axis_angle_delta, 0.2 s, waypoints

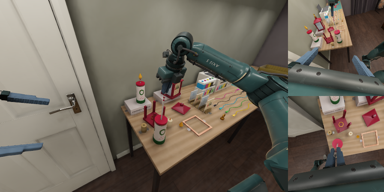R 484 -272 368, 26 3 -96, 15 -99 1, 7. L 384 150 413, 24 -81 -54, -91 1 -42, 110. Base. Camera 113 -31 613, 79 -29 -54, -35 -94 0

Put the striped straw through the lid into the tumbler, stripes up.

right position: 0.0 0.0 -0.5; gripper: 0.7
base: 0.0 0.0 0.0
